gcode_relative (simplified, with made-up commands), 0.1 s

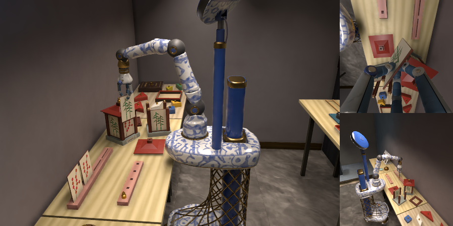R 471 -79 365, 0 1 -100, 86 -51 -1, 0, tips 0 -9 146, 5 5 146, -5 5 145. Base. Camera 6 1474 920, 12 -91 -39, -99 -12 -3

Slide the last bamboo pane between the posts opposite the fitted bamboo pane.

G91 G1 X-8.5 Y-23.4 Z3.5 A0.0 B0.0 C-2.9 S39.6
